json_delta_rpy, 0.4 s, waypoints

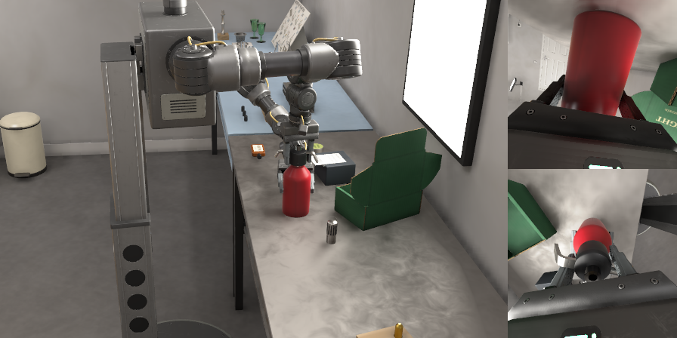R 407 -39 186, 0 0 -100, -100 -7 0, 62. L 405 -47 88, -19 -95 -26, 98 -19 0, 85. Base. Camera -110 -1783 1026, 19 88 -43, 98 -21 1

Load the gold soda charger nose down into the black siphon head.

{"right": {"position": {"x": 1.2, "y": 0.0, "z": 15.8}, "rotation": {"roll": 0.0, "pitch": 0.1, "yaw": 0.0}, "grip": 0.61}, "left": {"position": {"x": 1.2, "y": 0.1, "z": -1.2}, "rotation": {"roll": 0.0, "pitch": 0.0, "yaw": 0.1}, "grip": 0.65}}
